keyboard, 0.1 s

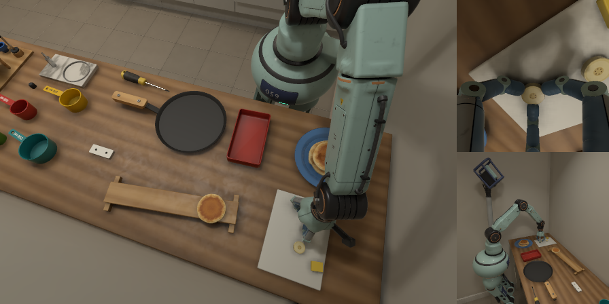R 202 714 96, 2 100 0, -98 2 -19, 27, tips 0 -21 133, 19 11 133, -19 11 133. Base. Camera 723, -3 92 40, 100 4 0

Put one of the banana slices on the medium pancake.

> r1 x3
